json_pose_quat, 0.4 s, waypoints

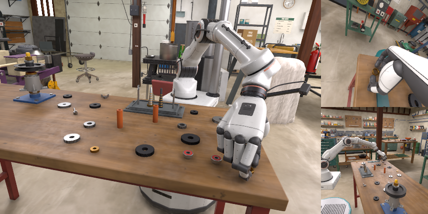R 755 447 -2, 3 14 -99, 99 -17 0, 21, tips 24 37 155, 24 96 156, 9 62 106, -14 57 94, -30 55 85. Base. Camera 1264 429 334, -84 -41 -35, -46 89 5
{"arm": {"position": [0.755, 0.447, -0.002], "rotation": [0.044, -0.764, -0.642, -0.053], "gripper": 0.021, "thumb": [0.024, 0.037, 0.155], "index": [0.024, 0.096, 0.156], "middle": [0.009, 0.062, 0.106], "ring": [-0.014, 0.057, 0.094], "little": [-0.030, 0.055, 0.085]}, "base": [0.000, 0.000, 0.000]}

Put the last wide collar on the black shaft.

{"arm": {"position": [0.755, 0.445, -0.003], "rotation": [0.043, -0.764, -0.642, -0.055], "gripper": 0.016, "thumb": [0.024, 0.042, 0.154], "index": [0.024, 0.093, 0.156]}}
